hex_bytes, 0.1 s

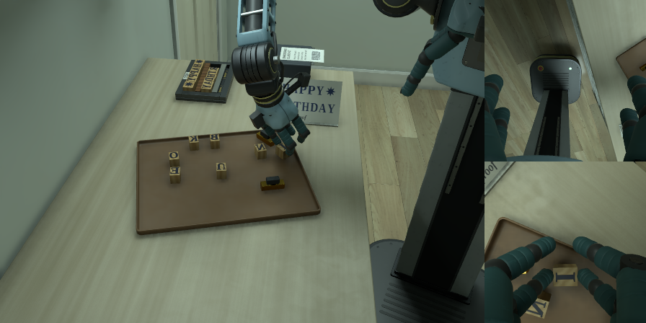R 103 582 824, 35 91 23, 55 0 -84, 15, tips 19 -16 131, 19 15 130, -19 20 132, -19 -20 132. L 284 303 534, 0 100 0, -88 0 47, 112, tips 19 66 131, 19 -66 131, -19 -66 131, -19 66 131. Base. Camera 629, 0 61 79, 100 -1 0

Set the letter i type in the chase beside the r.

85D7AC75F7C9800873D05800800800800800800800800800800800800800800800800800800000800800800800800800800800800800800800800800800
